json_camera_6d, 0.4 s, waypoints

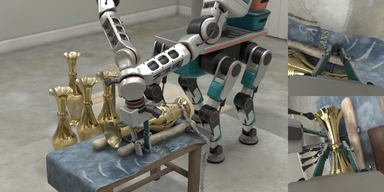R -32 106 1753, 12 95 -28, -51 30 81, 49. L -2 181 1685, 14 86 49, -73 42 -53, 30. Camera 1152, 0 -92 -39
{"right": {"position": [-0.032, 0.106, 1.753], "rotation": [-0.852, -0.048, -0.521, -0.509, 0.303, 0.806], "gripper": 0.049}, "left": {"position": [-0.002, 0.181, 1.685], "rotation": [0.665, 0.287, -0.689, -0.734, 0.423, -0.532], "gripper": 0.030}}

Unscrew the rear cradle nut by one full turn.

{"right": {"position": [-0.032, 0.105, 1.753], "rotation": [-0.852, -0.047, -0.521, -0.510, 0.301, 0.806], "gripper": 0.036}, "left": {"position": [0.003, 0.179, 1.689], "rotation": [0.668, 0.286, -0.687, -0.704, -0.054, -0.708], "gripper": 0.030}}
